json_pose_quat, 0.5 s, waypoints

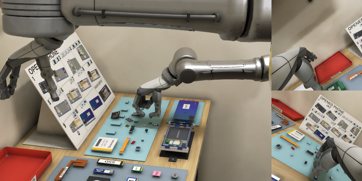R 487 -464 52, 7 7 -99, 100 -3 7, 3, tips 17 37 122, 19 65 124, 7 47 80, -11 43 71. L 673 -27 310, 0 0 -100, -100 0 0, 104, tips 9 10 133, 25 -112 135, 6 -113 135, -11 -113 131. Base. Camera 195 876 736, 22 -89 -39, -97 -23 -2
{"right": {"position": [0.487, -0.464, 0.052], "rotation": [0.003, -0.716, -0.696, -0.051], "gripper": 0.003, "thumb": [0.017, 0.037, 0.122], "index": [0.019, 0.065, 0.124], "middle": [0.007, 0.047, 0.080], "ring": [-0.011, 0.043, 0.071]}, "left": {"position": [0.673, -0.027, 0.310], "rotation": [0.000, -0.708, 0.707, 0.001], "gripper": 0.104, "thumb": [0.009, 0.010, 0.133], "index": [0.025, -0.112, 0.135], "middle": [0.006, -0.113, 0.135], "ring": [-0.011, -0.113, 0.131]}, "base": [0.000, 0.000, 0.000]}

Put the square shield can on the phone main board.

{"right": {"position": [0.501, -0.487, 0.022], "rotation": [0.022, -0.710, -0.703, -0.046], "gripper": 0.004, "thumb": [0.017, 0.036, 0.123], "index": [0.019, 0.066, 0.124], "middle": [0.006, 0.047, 0.080]}, "left": {"position": [0.674, -0.026, 0.309], "rotation": [0.000, -0.707, 0.707, 0.001]}, "base": [0.001, 0.000, 0.001]}
